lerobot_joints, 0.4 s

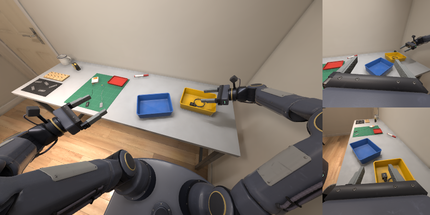R joints 3 31 -4 88 49 65 65, 539 -95 176, 15 87 -48, 99 -15 5, 70. L joints 41 -26 -41 129 60 90 52, 238 365 283, 92 -38 -7, -38 -92 -2, 110. Torso joints 417. Camera 44 22 624, 59 18 -78, 29 -96 0
{"right_j1.pos": 2.7, "right_j2.pos": 31.0, "right_j3.pos": -3.9, "right_j4.pos": 88.2, "right_j5.pos": 49.5, "right_j6.pos": 65.0, "right_j7.pos": 65.2, "right_grip.pos": 64, "left_j1.pos": 40.7, "left_j2.pos": -26.3, "left_j3.pos": -41.4, "left_j4.pos": 128.9, "left_j5.pos": 60.4, "left_j6.pos": 89.5, "left_j7.pos": 51.7, "left_grip.pos": 100, "t1.pos": 416.5}

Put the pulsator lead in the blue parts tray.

{"right_j1.pos": -8.6, "right_j2.pos": 37.1, "right_j3.pos": -10.0, "right_j4.pos": 77.2, "right_j5.pos": 33.5, "right_j6.pos": 64.4, "right_j7.pos": 80.3, "right_grip.pos": 48, "left_j1.pos": 40.7, "left_j2.pos": -26.2, "left_j3.pos": -41.4, "left_j4.pos": 128.8, "left_j5.pos": 60.4, "left_j6.pos": 89.6, "left_j7.pos": 51.7, "left_grip.pos": 100, "t1.pos": 416.5}
